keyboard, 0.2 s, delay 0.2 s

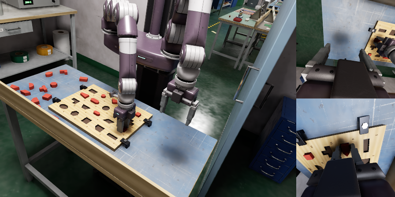R -19 650 712, 0 100 1, -55 0 -84, 33. L 166 447 586, 0 100 -1, -84 0 55, 94. Base. Camera 682, 8 55 83, 99 -15 0

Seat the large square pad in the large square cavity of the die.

R> a13 r8 w6 e2 z3
